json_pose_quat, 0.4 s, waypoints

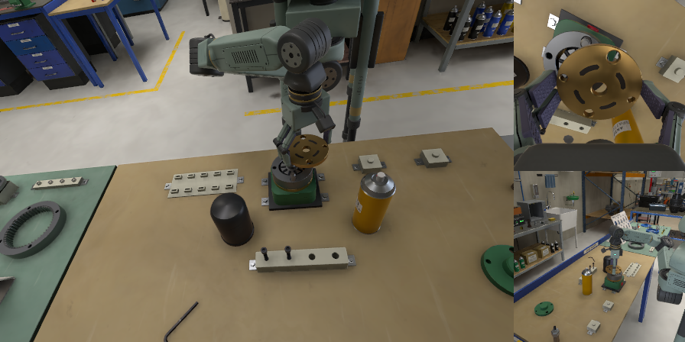R 584 -6 150, 0 1 -100, -59 80 1, 103. Base. Camera 1030 45 600, -61 -26 -75, -22 96 -15
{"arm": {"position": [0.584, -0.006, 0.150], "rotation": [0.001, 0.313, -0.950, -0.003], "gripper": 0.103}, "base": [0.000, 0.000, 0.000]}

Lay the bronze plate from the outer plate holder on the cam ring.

{"arm": {"position": [0.598, -0.040, 0.137], "rotation": [0.000, 0.279, -0.960, 0.001], "gripper": 0.090}}
